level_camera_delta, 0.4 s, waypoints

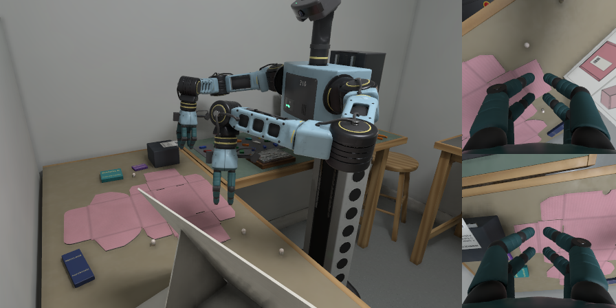R -169 390 1075, -11 99 -5, 39 -1 -92, 12, tips 19 -14 131, 19 14 131, -19 14 131, -19 -14 131. L -15 400 692, -3 97 -22, 1 -22 -98, 12, tips 19 14 131, 19 -14 131, -19 -14 131, -19 14 131. Base. Camera 521, 0 37 93, 100 -1 0

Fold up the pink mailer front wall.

R383541455494494513501t500500500i500500500m500500500r500500500 L417551422477531500500t500500500r500500500 B500500500
